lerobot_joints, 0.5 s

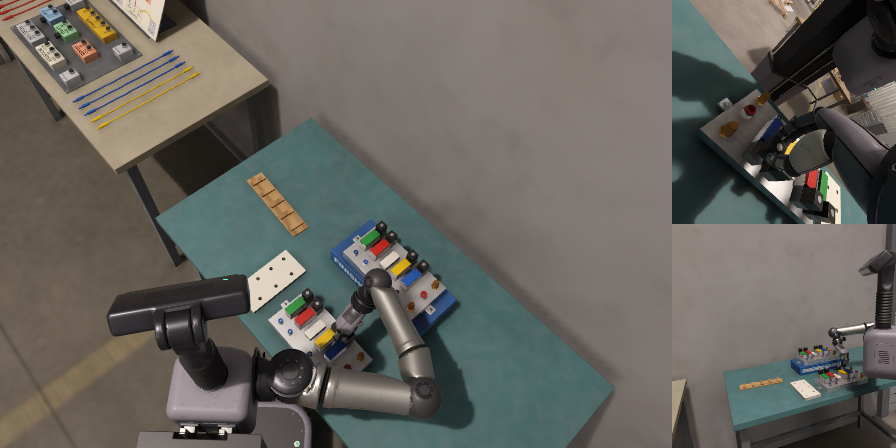R joints 92 103 81 125 -60 -98 -110, 242 -294 954, 0 0 -100, -69 73 0, 18, tips 12 23 104, 19 53 106, 3 53 105, -8 35 47. Torso joints 793. Base. Camera -231 -223 2323, 51 -2 -86, 2 -100 4
{"j1.pos": 92.2, "j2.pos": 102.6, "j3.pos": 80.9, "j4.pos": 124.6, "j5.pos": -59.8, "j6.pos": -97.8, "j7.pos": -110.4, "grip.pos": 22, "thumb_x.pos": 11.7, "thumb_y.pos": 22.8, "thumb_z.pos": 104.2, "index_x.pos": 18.7, "index_y.pos": 52.9, "index_z.pos": 105.6, "middle_x.pos": 2.7, "middle_y.pos": 53.3, "middle_z.pos": 104.6, "ring_x.pos": -8.1, "ring_y.pos": 35.4, "ring_z.pos": 46.9, "t1.pos": 793.4, "forward.pos": 0.0, "left.pos": 0.0, "turn_left.pos": 0.0}

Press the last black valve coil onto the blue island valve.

{"j1.pos": 91.6, "j2.pos": 100.9, "j3.pos": 80.4, "j4.pos": 124.3, "j5.pos": -60.7, "j6.pos": -97.9, "j7.pos": -107.9, "grip.pos": 4, "thumb_x.pos": 16.5, "thumb_y.pos": 56.1, "thumb_z.pos": 88.7, "index_x.pos": 17.1, "index_y.pos": 33.7, "index_z.pos": 97.9, "middle_x.pos": 3.9, "middle_y.pos": 37.9, "middle_z.pos": 97.0, "ring_x.pos": -8.6, "ring_y.pos": 35.9, "ring_z.pos": 46.9, "t1.pos": 793.4, "forward.pos": 0.0, "left.pos": 0.0, "turn_left.pos": 0.0}
